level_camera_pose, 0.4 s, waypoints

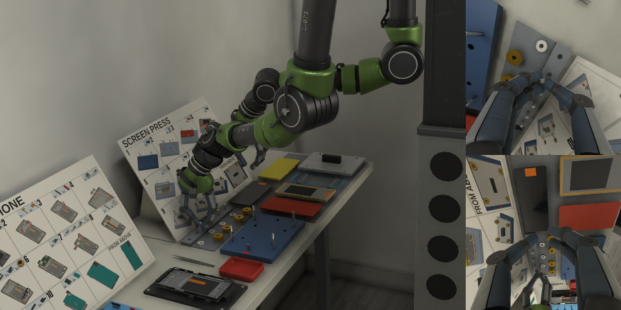R -7 669 1678, 0 100 0, 88 0 -47, 16, tips 0 -17 145, 12 16 147, -12 16 147. L -144 756 1507, 0 100 0, -99 0 14, 0, tips 0 7 145, 12 -10 147, -12 -5 145. Base. Camera 1599, -3 36 93, 100 8 0
R498667670500600500588500453016t500500500i500500500m500500500 L464689627500600500401500514000t500500500i500500500m500500500 B500500500

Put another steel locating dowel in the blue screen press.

R498667669500600500588500453016t500500501 L485688618500600500401500514000t500496499i500507497
